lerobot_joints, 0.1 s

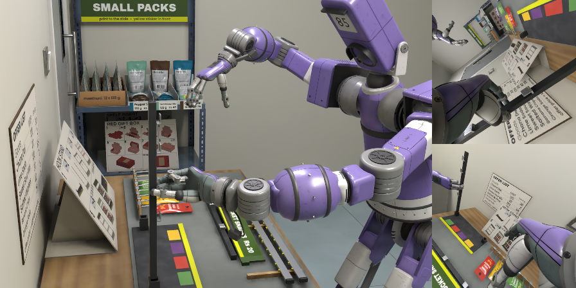R joints 28 102 14 122 92 -61 37, 442 -316 350, 11 12 -99, 99 4 12, 96, tips 15 -12 123, 21 106 124, 4 106 125, -13 107 122. L joints 98 28 -80 47 -2 36 -10, 773 102 283, 96 -28 1, 28 96 -1, 11, tips 15 -35 124, 23 -61 126, 6 -61 125, -10 -43 56. Torso joints 469. Base. Camera 1155 1153 757, -43 -85 -31, -90 44 2
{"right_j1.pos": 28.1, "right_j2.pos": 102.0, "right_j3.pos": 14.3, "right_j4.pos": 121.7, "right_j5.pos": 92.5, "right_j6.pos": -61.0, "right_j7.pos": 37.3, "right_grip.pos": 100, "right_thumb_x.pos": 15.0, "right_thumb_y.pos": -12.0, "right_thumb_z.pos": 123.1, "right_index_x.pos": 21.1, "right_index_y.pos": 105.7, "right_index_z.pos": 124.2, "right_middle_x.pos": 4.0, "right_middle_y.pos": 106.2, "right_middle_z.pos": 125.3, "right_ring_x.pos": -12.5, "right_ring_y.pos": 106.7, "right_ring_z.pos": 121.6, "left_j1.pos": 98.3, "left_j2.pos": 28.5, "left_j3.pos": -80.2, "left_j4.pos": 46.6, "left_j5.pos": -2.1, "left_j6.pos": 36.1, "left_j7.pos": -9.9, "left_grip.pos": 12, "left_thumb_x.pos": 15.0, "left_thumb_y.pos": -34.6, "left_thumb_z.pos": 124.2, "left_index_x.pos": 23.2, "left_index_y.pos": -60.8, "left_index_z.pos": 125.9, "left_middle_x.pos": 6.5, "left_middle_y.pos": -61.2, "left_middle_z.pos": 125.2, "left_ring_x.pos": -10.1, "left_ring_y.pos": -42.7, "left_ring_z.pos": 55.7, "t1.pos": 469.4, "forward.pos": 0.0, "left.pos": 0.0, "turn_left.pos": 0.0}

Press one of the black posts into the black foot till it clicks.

{"right_j1.pos": 28.2, "right_j2.pos": 101.9, "right_j3.pos": 14.3, "right_j4.pos": 121.7, "right_j5.pos": 92.5, "right_j6.pos": -61.1, "right_j7.pos": 37.3, "right_grip.pos": 100, "right_thumb_x.pos": 14.9, "right_thumb_y.pos": -11.9, "right_thumb_z.pos": 123.1, "right_index_x.pos": 21.1, "right_index_y.pos": 105.6, "right_index_z.pos": 124.3, "right_middle_x.pos": 3.9, "right_middle_y.pos": 106.2, "right_middle_z.pos": 125.3, "right_ring_x.pos": -12.6, "right_ring_y.pos": 106.7, "right_ring_z.pos": 121.6, "left_j1.pos": 98.2, "left_j2.pos": 28.7, "left_j3.pos": -80.1, "left_j4.pos": 47.3, "left_j5.pos": -2.2, "left_j6.pos": 35.6, "left_j7.pos": -10.0, "left_grip.pos": 0, "left_thumb_x.pos": 16.0, "left_thumb_y.pos": -46.7, "left_thumb_z.pos": 120.3, "left_index_x.pos": 22.1, "left_index_y.pos": -53.6, "left_index_z.pos": 123.7, "left_middle_x.pos": 6.1, "left_middle_y.pos": -55.3, "left_middle_z.pos": 123.0, "left_ring_x.pos": -10.1, "left_ring_y.pos": -41.9, "left_ring_z.pos": 56.2, "t1.pos": 469.5, "forward.pos": -0.1, "left.pos": -0.1, "turn_left.pos": 0.0}
